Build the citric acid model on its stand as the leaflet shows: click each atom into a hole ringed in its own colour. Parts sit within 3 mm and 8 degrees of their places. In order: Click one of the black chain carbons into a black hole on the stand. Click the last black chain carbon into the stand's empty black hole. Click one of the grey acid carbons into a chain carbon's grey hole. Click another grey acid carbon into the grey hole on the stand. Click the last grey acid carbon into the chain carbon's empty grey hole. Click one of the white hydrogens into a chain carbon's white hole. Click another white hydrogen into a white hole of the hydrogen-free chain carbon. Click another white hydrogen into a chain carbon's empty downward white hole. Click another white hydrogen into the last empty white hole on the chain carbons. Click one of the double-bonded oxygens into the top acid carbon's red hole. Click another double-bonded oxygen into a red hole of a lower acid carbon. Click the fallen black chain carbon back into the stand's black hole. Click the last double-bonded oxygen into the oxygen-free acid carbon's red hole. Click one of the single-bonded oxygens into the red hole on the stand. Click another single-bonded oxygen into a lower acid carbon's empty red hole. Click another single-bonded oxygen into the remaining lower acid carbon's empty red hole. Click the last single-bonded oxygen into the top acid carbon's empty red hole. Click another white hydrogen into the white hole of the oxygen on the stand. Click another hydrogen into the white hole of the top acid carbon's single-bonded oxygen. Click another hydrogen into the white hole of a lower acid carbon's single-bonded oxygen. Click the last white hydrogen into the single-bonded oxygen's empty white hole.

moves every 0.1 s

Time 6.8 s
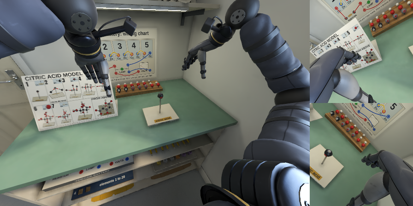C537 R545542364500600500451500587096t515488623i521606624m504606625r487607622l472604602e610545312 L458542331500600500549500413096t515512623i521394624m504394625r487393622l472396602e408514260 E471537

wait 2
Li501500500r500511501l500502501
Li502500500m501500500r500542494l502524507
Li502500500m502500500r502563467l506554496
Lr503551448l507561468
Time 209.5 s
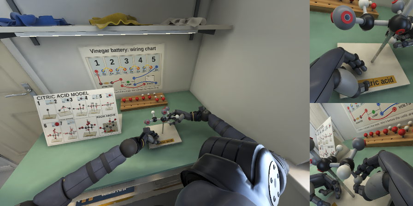C538 R525625360420538455447487584015t515530624i525560625m506558626r490542558l479541553e605602289 L505636335574567511527485405021t515471624i524435625m506436625r490460566l479461560e417599252 E458538

R500499502499500499500t503514496i498493498m500494497 Lm496487505
R500497503t503518494i498491497m500492496r500501499 Lm496486505
R499495503498500500500r500501498l500500499
R499494503
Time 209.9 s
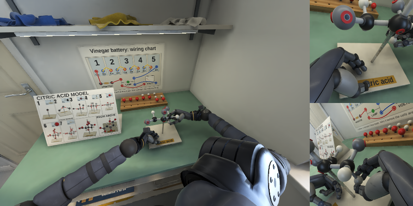C538 R525624359420538454447490584014t513530624i524559625m506558625r490543557l478541552e606601290 L505636335574567511527485405021t515471624i524435625m506436625r490460566l479461560e417599252 E458538

R499495503499500500500t505519494
Rt506522493i498491497m500491496l500501499 Lm496485506
R500496502t507525491m500490496
Rt508527490 Lm497484506
Rm499489495
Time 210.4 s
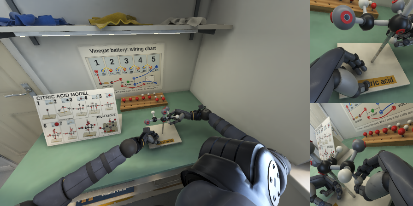C538 R525623359420538454447490584013t512530624i523557625m506558626r490543556l478542551e606600290 L505637335574567511527485405021t515471624i524435625m506436624r490460566l479461560e417599251 E458538

R500498502 Lm497483506
R499500501
R499503501 Lm496483506
R500504501 Lm496482506
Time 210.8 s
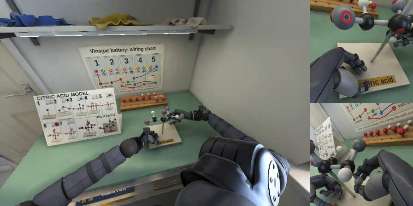C538 R524624360420538454447489584013t513530624i523558625m505557626r490543556l478542551e606601290 L505637335574567511527485405021t515471624i524435625m506435625r490460566l479461560e416599252 E458538

hold
R499504502
hold
R499503502
Rt506520493i499493497m500492496 Lm496483506
R499502502t502507498i500498499m500497499
Rt500499500i500501500m500501500
Rt500498500i499502500m500502500
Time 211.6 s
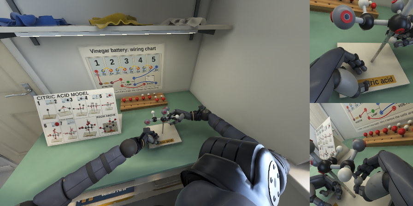C538 R524624360420538454447489584015t513529624i524558625m506558626r490543556l478542551e605601290 L505637335574567511527485405021t515471624i524435625m506435625r490460566l479461560e417599252 E458538

Rt500497500i499504500m500503500
R500502502t501497500i500505500m500504500
Rt501494500i500509500m500511499r500499502l501498502
Rt501497500m500509499r500498507l500499503
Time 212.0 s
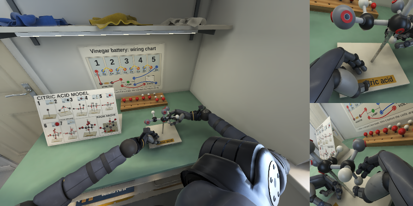C538 R525624360420538454447490584028t514523624i523566625m506566625r490542558l478541552e606601290 L505637335574567511527485405021t515471624i524435625m506435625r490460566l479461560e417599252 E458538

Rt501499500r500498506l501498506
Rt501501500r500499503l500499503
R500503503m501500500r500500502l501498503
Rr500500502l500499503
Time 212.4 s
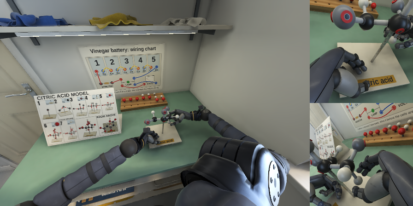C538 R525624360420538454447490584031t515524624i523569625m506570625r490540563l479539556e606601290 L505637335574567511527485405021t515471624i524435625m506435625r490460566l479461560e417599252 E458538

hold
Rr500500502
Rl500500501
R504499504 Lm496484506
R511496509r500500501
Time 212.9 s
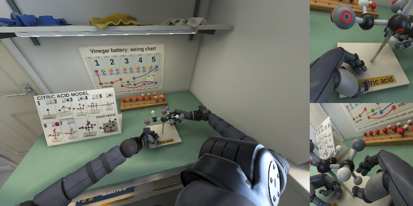C538 R525624360420538454447490584031t515524624i523569625m507570625r490540565l478539559e606601290 L505637335574567511527485405021t515471624i524435625m506435625r490460566l479461560e417599252 E458538

R514495517501500500500
R511497525504499500500e496497517
R501498536507499498500t500499500i500502500m500501500e492495529
R489497547510499494500e487491541
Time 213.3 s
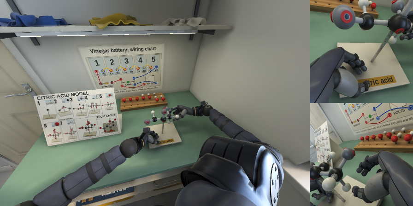C538 R529622370421541455446485583031t515524624i523570625m507570625r490540566l478539559e604599298 L505636335574567511527485405021t515471624i524435625m506435625r490460566l479461560e417599252 E458538

R480495555512499490500e483485548
R475493558514500487500e480480550
R475493557515502485500e479478546
R476495554515502485500
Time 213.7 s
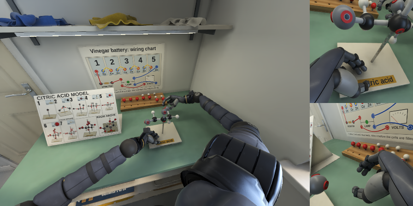C538 R520619393430563465442479579033t515523624i523571625m507570625r490540566l478539559e595592319 L505637335574567511527485405021t515471624i524435625m506435625r490460566l479461560e417599252 E458538

R477497551514502485500
R477498549514502484500e466496531
R477499548515502483500e458504528
R475500548516501481500e453502528
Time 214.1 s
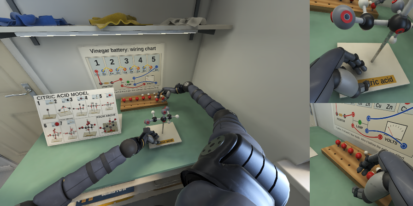C538 R511618415447583482438476575033t515523624i523571625m507570625r490540566l478539559e580589333 L505636335574567511527485405021t515471624i524435625m506435625r490460566l479461560e417599252 E458538

R473500548517501477500
R474499545518500475500
R476500540518499475500
R479502535519499475500
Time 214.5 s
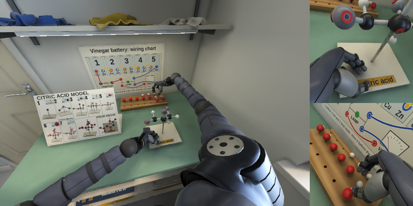C538 R503617434478598505430481569033t515523624i523571625m507570625r490540566l478539559e560584344 L505636335574567511527485405021t515471624i524435625m506435625r490460566l479461560e417599252 E458538

R482504531520498475500
R486506526520497477500
R489508522519496479500
R491510518517495482500
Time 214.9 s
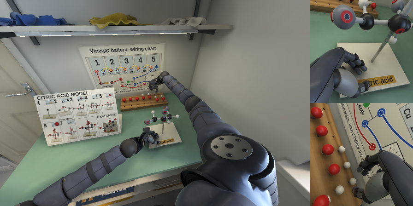C538 R499618445508595529423487563033t515523624i523571625m507570625r490540566l478539559e549581347 L505636335574567511527485405021t515471624i524435625m506435625r490460566l479461560e417599252 E458538

R493511515515495486500
R497511511512496489500
R499512508508496492500
R499510506505497495500
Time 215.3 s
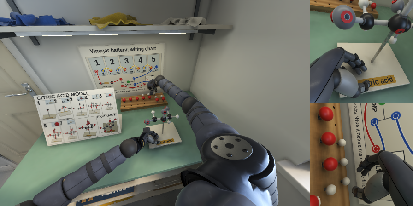C538 R498621451524583550417491554033t515523624i523571625m507570625r490540566l478539559e546583347 L505636335574567511527485405021t515471624i524435625m506435625r490460566l479461560e417599252 E458538

hold
hold
R500502502
hold
R501508504
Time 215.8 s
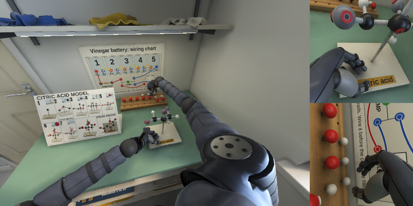C538 R498622451525582552416492553033t515523624i523571625m507570625r490540566l478539559e546583347 L505636335574567511527485405021t515471624i524435625m506435625r490460566l479461560e417599252 E458538

R503517506500501501500
R503521507
R502520507
R502517507
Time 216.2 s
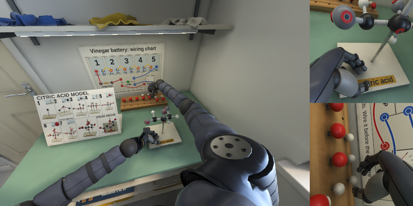C538 R499629453525582552416491554033t515523624i523571625m507570625r490540566l478539559e543585346 L505636335574567511527485405021t515471624i524435625m506435625r490460566l479461560e417599252 E458538

R502516506
R501512505
hold
hold
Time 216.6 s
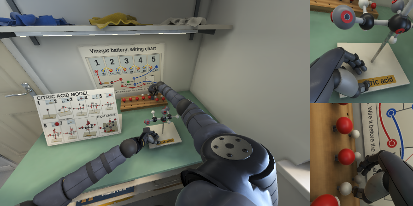C538 R500633454525582552416491554033t515523624i523571625m507570625r490540566l478539559e540585346 L505636335574567511527485405021t515471624i524435625m506435625r490460566l479461560e417599252 E458538

hold
Rt500504500i500496500m500496500
hold
Rt500504500m500496500
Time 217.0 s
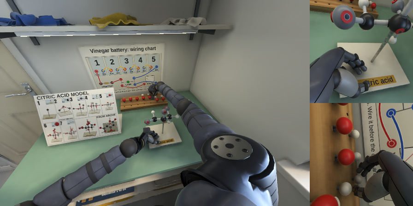C538 R500633454525582552416491554026t515527624i523567625m507567625r490540566l478539559e540585347 L505636335574567511527485405021t515471624i524435625m506435625r490460566l479461560e417599252 E458538

Rt500503500i500496500m500496500
Rt500503500m500496500 Lm496484506
Rt500503500i500496500m500496500
Rt500503500i500496500m500496500
Rt500503500m500496500
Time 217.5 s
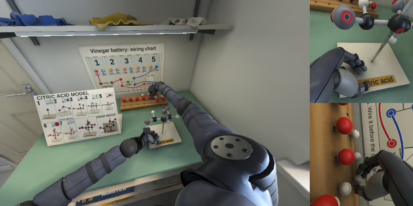C538 R500633454525582552416491554018t515530624i523563625m507562625r490540566l478539559e540585347 L505636335574567511527485405021t515471624i524435625m506435625r490460566l479461560e417599252 E458538

Rt500499500i500496500m499500500
Ri500496500m500501500
Ri500498500
Rt500505499m500497499r500500499
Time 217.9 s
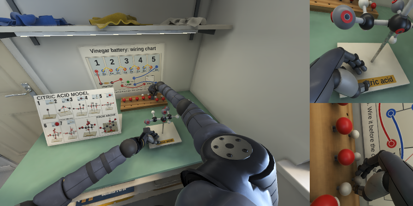C538 R500633455525582552416491554018t515528624i524560625m506562625r490540566l478539559e540585347 L505636335574567511527485405021t515471624i524435625m506435625r490460566l479461560e417599252 E458538

Rt500506499r500500497l501501498
hold
Rr500500497l501500497
Ri500498499m500497499r500500497l500500498
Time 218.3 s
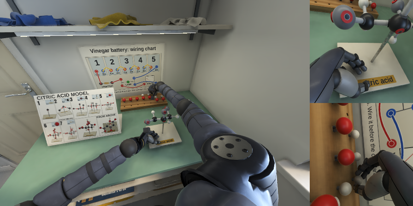C538 R500633454525582552416491554016t515530624i524561626m506561625r490540563l479539557e540585347 L505636335574567511527485405021t515471624i524435625m506435625r490460566l479461560e417599252 E458538

Rt500505499i500497499l500500498
Rr500501498l500501498
Rt501506499m500497499r500501498l500501498
Ri499498499
hold
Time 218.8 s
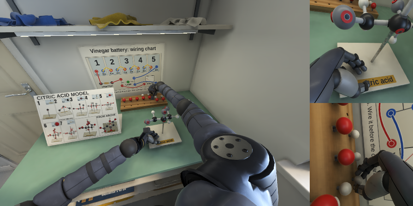C538 R500633455525582552416491554015t515531624i524560625m506561625r490541560l479540554e540585347 L505636335574567511527485405021t515471624i524435625m506435625r490460566l479461560e417599252 E458538

R499504502
hold
hold
R500502503m500496499r499501499l500500499
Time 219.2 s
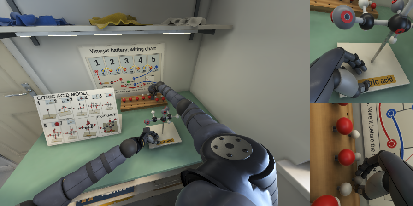C538 R499633455525582552416491554015t515531624i523560625m506561625r490541559l479540554e540585347 L505636335574567511527485405021t515471624i524435625m506435625r490460566l479461560e417599252 E458538

R500496503
R500488502
R500483502
R500485502
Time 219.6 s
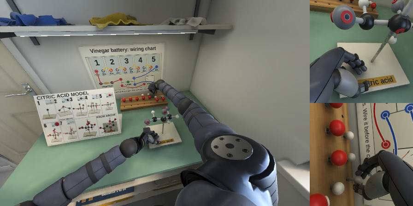C538 R499628454525582552416491554015t515531624i523560625m507561625r490542559l478540553e542584347 L505636335574567511527485405021t515471624i524435625m506435625r490460566l479461560e417599252 E458538

R500492502
hold
hold
hold
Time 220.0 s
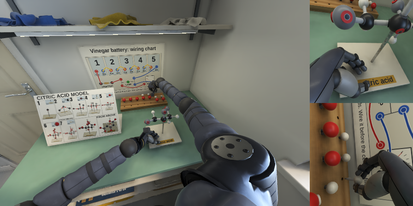C538 R500625454525582552416491554015t515531624i523560625m507561625r490542559l478540553e543583347 L505636335574567511527485405021t515471624i524435625m506435625r490460566l479461560e417599252 E458538

R499493494499496502500 L499510499498500501500
R498483485499493505500 L500501500500500500500
R499474474498491507500 L498494500503501500500
R498468464497489508500t499507498r500500499e547495492 L495490499506502501500t500505500i500496500m496482503
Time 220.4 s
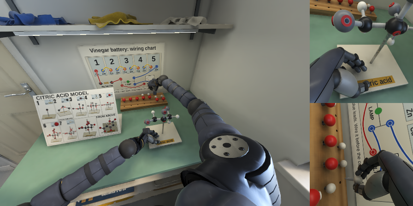C538 R498616445513584552412485545015t515531624i523560625m507561625r490542559l478540553e554584344 L504634334574567512526489404028t515471624i524435625m503422630r490460566l479461560e416599250 E458538

R495461457495487509500t499508498i500497499m499496498l500501499e546489491 L488491495513505504500t500506500i500494500m497488500
R492458453494487510500m499495498r500501498 L481493492519507507500m503504496
R488457452492488510500t500508498l500501499 L476495492523507511500m504512496
R485457453491489509500t501508498 L475494494524507515500m504512496e483504479
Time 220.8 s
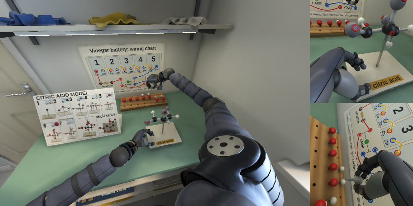C538 R494601428494588547408477532015t514531624i524560625m506561625r490543557l478541552e571579341 L497631332568570523518515403036t515477624i524429625m504423627r490460566l479461560e409601243 E458538

R484458455490490508500 L477494496524506519500e485502482
R482458456490491508500 L478493498523504522500
R480458457490492507500 L480492499521502523500
R478458456490493505500 L480491500520500524500
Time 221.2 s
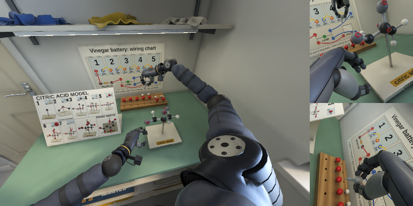C538 R485581406478592531407470523015t515531624i524560625m506561625r490543557l478542552e574575341 L485628332543577548498553415033t515477624i524429625m506429625r490460566l479461560e404603236 E458538

R476459456490495504500 L481491500519499525500
R475461456491496504500 L483490501518497526500e497499496
R474463456492497502500t500507498i499498500m500496498r500500499l501500499 L484489502516495527500
R473464456493498501500t500505498i499499500r500499500l501500500 L485489502515494527500
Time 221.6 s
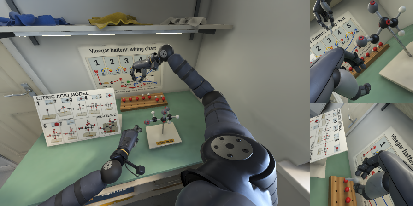C538 R474564386473595518407469522015t515531624i524560625m506561625r490543556l478542551e569572344 L477623333509572568477568431033t515477624i524429625m506429625r490460566l479461560e402603234 E458538

R470466455494500500500t500505499 L485489502514494528500
R468468453496501499500r500500501l500499501 L485489502512493528500e500492509
R465473452497501498500t500506499r500500501 L485487502510492528500e500488514
R463478453499502497500t500507498 L486487503509491529500e502488515
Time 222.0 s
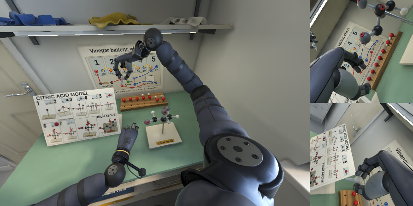C538 R460551365475596513407472525015t515531624i523560625m506560625r490542558l478541552e555566349 L469617335473556579455565439033t515477624i524429625m506429625r490460566l479461560e402599237 E458538

R459485453501504496500 L486486504507490530500e504488516
R456493454503505495500t500506499 L485486504505489530500e505486517
R453508459507505495500l501500501 L485485504503489529500e506485518
R453523466510504495500 L485484504501489529500e506483518
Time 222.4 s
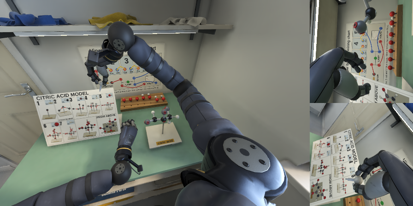C538 R441551347483596522407477529015t515531625i523560625m506561625r490542558l478541553e533560351 L461610336441531575440546434033t515477624i524429625m506429625r490460566l479461560e404594245 E458538

R460536480511503496500 L486484505499489530500e507481519
R470544494511503497500 L486484506497489530500e507480519
R483544504509501499500 L486483506495488529500e507479518
R492539508507500500500 L485482506494488529500e508479517
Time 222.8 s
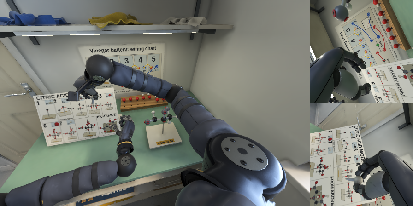C538 R430567345488593535407477529015t515531625i523560625m506561625r490542558l479541553e524566349 L455602338423507564438519424033t515477624i524429625m506429625r490460566l479461560e407585252 E458538

R497531508506499500500 L486481506492488528500e508485513
R499523506504499500500 L485481506491488528500e507499506
R500512503 L484481506490488527500e508509502
L484483506488487526500e508512501
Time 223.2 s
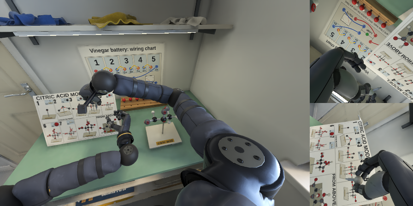C538 R429577348488591540407475527015t515531625i523560625m506561625r490542558l479541553e527571348 L447592340416477548455480413033t515477624i524429625m506429625r490460566l479461560e410583256 E458538

R500500500 L485483506488487525500e509510502
L487485506488488523500e509508502
L488487506489490519500e509507502
L490491505491492514500e507506502
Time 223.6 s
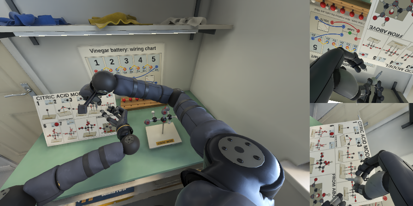C538 R429577348488591540407475527015t515531625i523560625m506561625r490542558l479541553e527571348 L441585343418458540481455413033t515477624i524429625m506429625r490460566l479461560e414587257 E458538

R500500500 L489492505495494509500e504507499
L489493505498497504500e501509496
L492496503499499502500e499506496
hold
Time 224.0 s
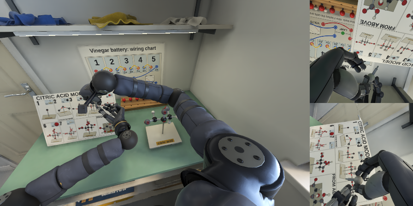C538 R429577348488591540407475527015t515531625i523560625m506561625r490542558l479541553e527571348 L437583344419455538488450414033t515477624i524429625m506429625r490460566l479461560e415590256 E458538

hold
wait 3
R500498498
R501497498
R500498498
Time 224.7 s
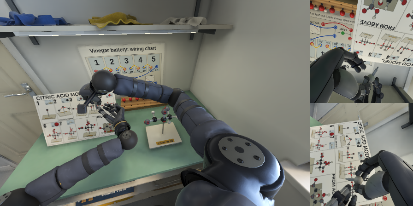C538 R429576348488591540407475527015t515531625i523560625m506561625r490542558l479541553e527571348 L437583344419455538487450414033t515477624i524429625m506429625r490460566l479461560e415590256 E458538

hold
hold
L499499501
L494496504502501500500
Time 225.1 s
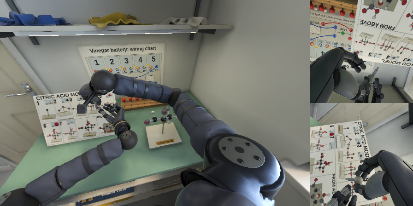C538 R429576347488591540407475527015t515531625i523560625m506561625r490542558l479541553e526571348 L437583344419455538487450414033t515477624i524429625m506429625r490460566l479461560e415590256 E458538

L489494506503501499500
L487494506
L489494505501500500500
L490494505
